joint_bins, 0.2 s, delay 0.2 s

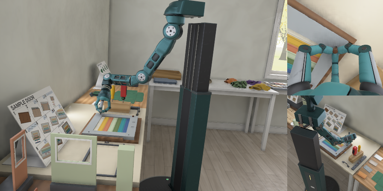R joints 39 23 63 46 -96 70, 473 -187 843, 15 6 -99, -33 -94 -11, 7, tips 0 -15 136, 13 8 136, -5 3 135. Torso joints 778. Base. Camera 731 1417 1379, -32 -92 -24, -95 31 7

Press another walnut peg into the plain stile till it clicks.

129 127 129 131 129 125 0 128 128 128 128 128 128 128 128 128 128 128 128 128
